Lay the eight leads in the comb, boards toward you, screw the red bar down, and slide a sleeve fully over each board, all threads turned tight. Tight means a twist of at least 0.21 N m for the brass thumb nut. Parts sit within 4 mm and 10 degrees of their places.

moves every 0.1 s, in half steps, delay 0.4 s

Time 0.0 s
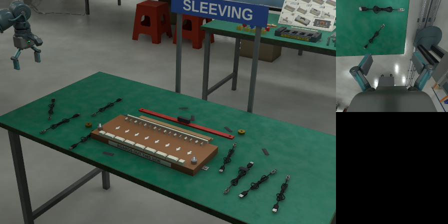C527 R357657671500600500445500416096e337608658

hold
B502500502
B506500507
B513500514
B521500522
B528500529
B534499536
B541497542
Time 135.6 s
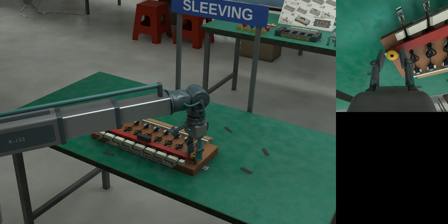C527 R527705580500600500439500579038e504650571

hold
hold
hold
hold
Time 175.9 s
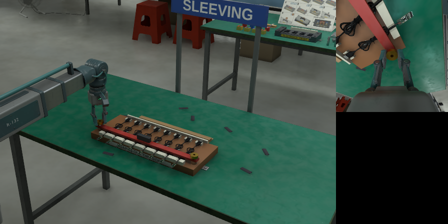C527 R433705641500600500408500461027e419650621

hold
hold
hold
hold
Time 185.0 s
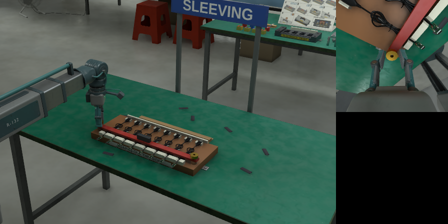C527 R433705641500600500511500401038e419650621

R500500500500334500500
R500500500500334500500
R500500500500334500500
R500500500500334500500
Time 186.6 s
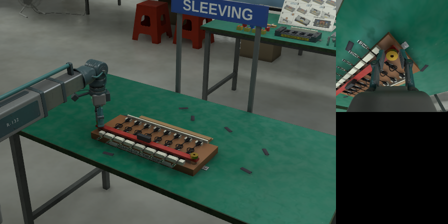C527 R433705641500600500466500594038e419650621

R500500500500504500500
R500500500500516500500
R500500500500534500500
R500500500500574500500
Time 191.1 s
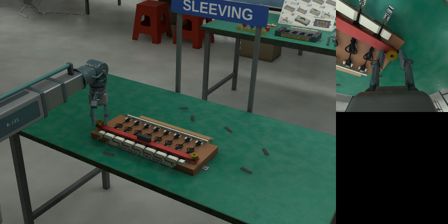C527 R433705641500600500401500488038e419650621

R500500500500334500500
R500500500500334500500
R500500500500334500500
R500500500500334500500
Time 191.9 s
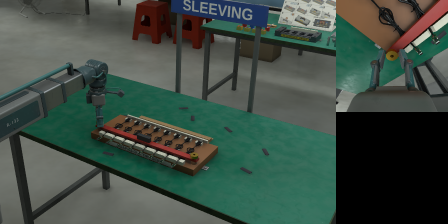C527 R433705641500600500532500405038e419650621

R500500500500334500500
R500500500500336500500
R500500500500336500500
R500500500500334500500
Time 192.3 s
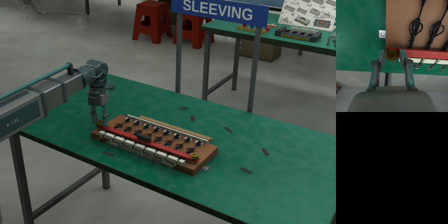C527 R433705641500600500594500466038e419650621

R500500500500334500500
R500500500500334500500
R500500500500334500500
R500500500501342498500
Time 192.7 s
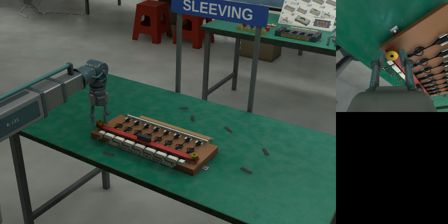C527 R433705641500600500585500552038e419650621

R500500500501384498500
R500500500500432500500
R500500500500472500500
hold
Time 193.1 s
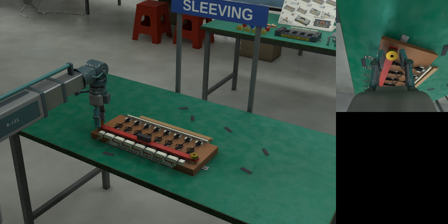C527 R433705641500600500513500599038e419650621

hold
hold
R500500500500502500481
R500500500500504500500
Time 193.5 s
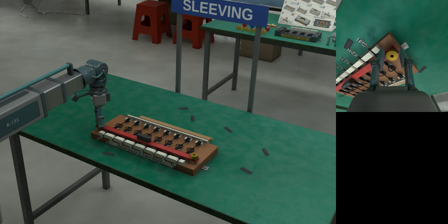C527 R433705641500600500463500593038e419650621

R500500500500516500500
R500500500500534500500
R500500500500574500500
R500500500500614500500
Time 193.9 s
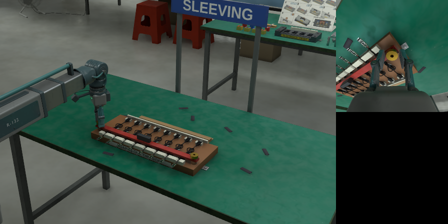C527 R433705641500600500463500593036e419650621

R500500500500644500500
R500500500500658500500
R500500500500664500500
R500500500500666500500
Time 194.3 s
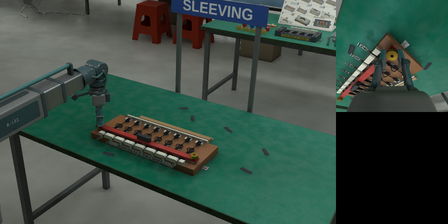C527 R433705641500600500485500599027e419650621

R500500500500666500500
R500500500500666500500
R500500500500666500500
R500500500500666500500
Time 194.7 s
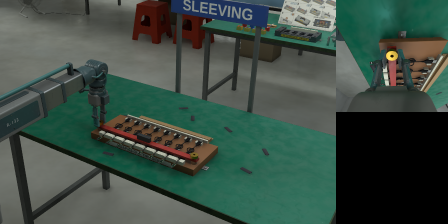C527 R433705641500600500563500577027e419650621

R500500500500666500500
R500500500500666500500
R500500500500666500500
R500500500500666500500
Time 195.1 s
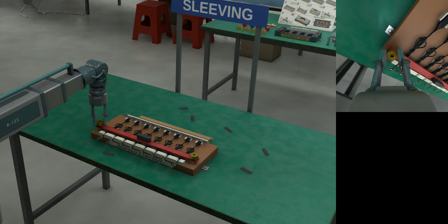C527 R433705641500600500600500499027e419650621

R500500500500666500500
R500500500500666500500
R500500500500666500500
R500500500500666500500
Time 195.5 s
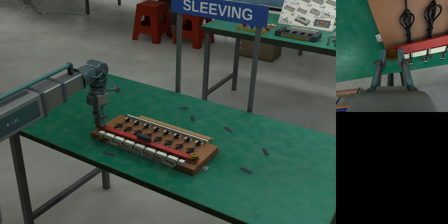C527 R433705641500600500562500421027e419650621

R500500500500666500500
R500500500500666500500
R500500500500666500500
R500500500500666500500
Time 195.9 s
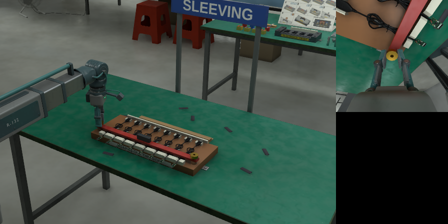C527 R433706641500600500477500403027e419650621

R500500500500666500500
R500500500500656500500
R500500500500616500500
hold
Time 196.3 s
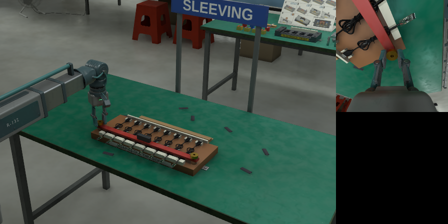C527 R433706641500600500410500457027e419650621

hold
R500500500500510500500
hold
hold
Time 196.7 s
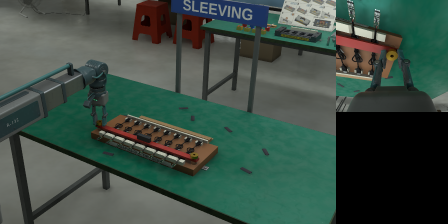C527 R433706641500600500405500532027e419650621

hold
R500500500500498500511
R500500500500496500500
R500500500500484500500
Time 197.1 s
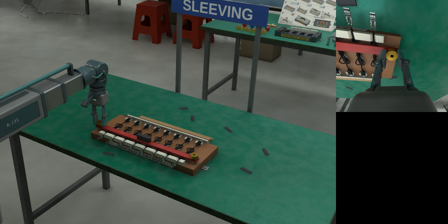C527 R433706641500600500408500539027e419650621

R500500500500466500500
R500500500500430500500
R500500500500392500500
R500500500500366500500
R500500500500352500500
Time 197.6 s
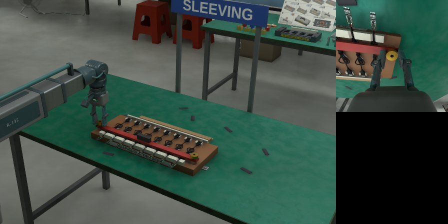C527 R433706641500600500407500537037e419650621

R500500500500348500500
R500500500500346500500
R500500500500346500500
R500500500500346500500
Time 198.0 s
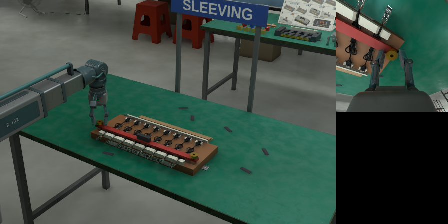C527 R433706641500600500400500491038e419650621

R500500500500346500500
R500500500500346500500
R500500500500346500500
R500500500500346500500
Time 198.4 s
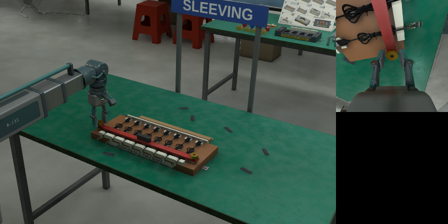C527 R433706641500600500439500421038e419650621

R500500500500346500500
R500500500500346500500
R500500500500346500500
R500500500500346500500
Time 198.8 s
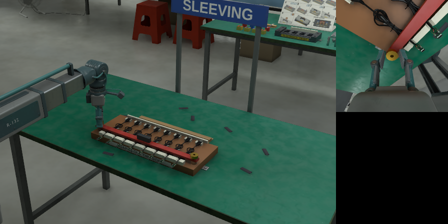C527 R433706641500600500518500402038e419650621

R500500500500346500500
R500500500500346500500
R500500500500346500500
R500500500500346500500
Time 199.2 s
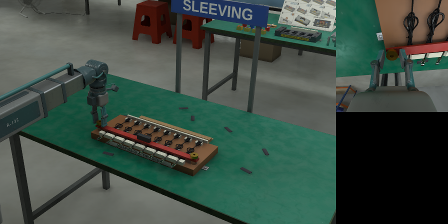C527 R433706641500600500585500447038e419650621

R500500500500346500500
R500500500500352500500
R500500500500392500500
R500500500500436500500
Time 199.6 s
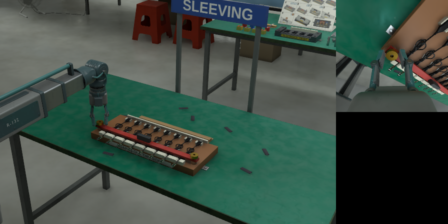C527 R433706641500600500596500527038e419650621

hold
hold
hold
hold
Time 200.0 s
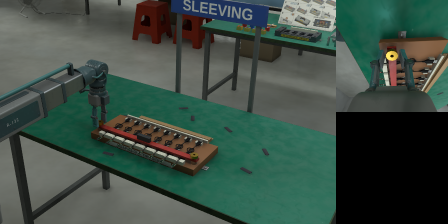C527 R433706641500600500549500587038e419650621

R500500500500502500476
R500500500500504500500
R500500500500516500500
R500500500500534500500
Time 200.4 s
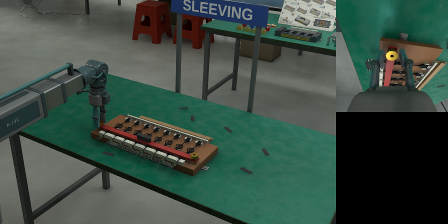C527 R433706641500600500539500592038e419650621

R500500500500574500500
R500500500500612500500
R500500500500642500500
R500500500500656500500
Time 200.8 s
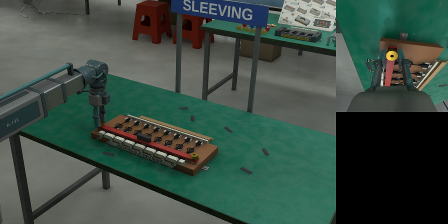C527 R433706641500600500543500591027e419650621

R500500500500662500500
R500500500500664500500
R500500500500664500500
R500500500500664500500
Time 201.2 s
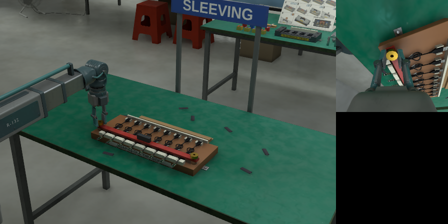C527 R433706641500600500585500552027e419650621

R500500500500664500500
R500500500500664500500
R500500500500664500500
R500500500500660500500
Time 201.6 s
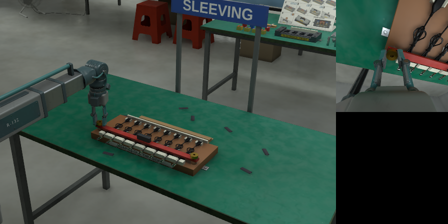C527 R433706641500600500595500468027e419650621

R500500500500638500500
R500500500500610500500
R500500500500578500500
R500500500500556500500
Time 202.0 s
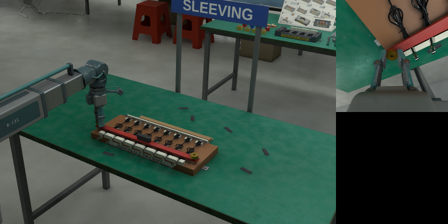C527 R433706641500600500535500406027e419650621

R500500500500534500500
hold
hold
hold
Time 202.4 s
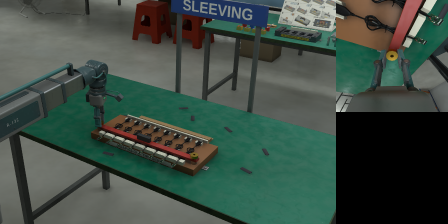C527 R433706641500600500477500403027e419650621

hold
R500500500500504500520
hold
hold
